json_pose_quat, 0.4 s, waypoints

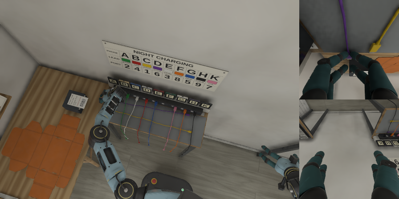R 391 -349 1230, 57 0 -82, 0 100 0, 112, tips 19 -66 131, 19 66 131, -19 66 131, -19 -66 131. L 533 578 877, 0 57 -82, -100 0 0, 3, tips 19 10 131, 19 -9 131, -19 -10 131, -19 10 131. Base. Camera 150 156 2227, 32 9 -94, 27 -96 0
{"right": {"position": [0.391, -0.349, 1.230], "rotation": [0.299, 0.000, 0.954, 0.000], "gripper": 0.112, "thumb": [0.019, -0.066, 0.131], "index": [0.019, 0.066, 0.131], "middle": [-0.019, 0.066, 0.131], "ring": [-0.019, -0.066, 0.131]}, "left": {"position": [0.533, 0.578, 0.877], "rotation": [0.209, -0.674, 0.676, 0.211], "gripper": 0.003, "thumb": [0.019, 0.010, 0.131], "index": [0.019, -0.009, 0.131], "middle": [-0.019, -0.010, 0.131], "ring": [-0.019, 0.010, 0.131]}, "base": [0.000, 0.000, 0.000]}

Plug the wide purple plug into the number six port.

{"left": {"position": [0.533, 0.592, 0.877], "rotation": [0.211, -0.673, 0.676, 0.212], "gripper": 0.004, "thumb": [0.019, 0.013, 0.131], "index": [0.019, -0.012, 0.131], "middle": [-0.019, -0.013, 0.131], "ring": [-0.019, 0.013, 0.131]}}
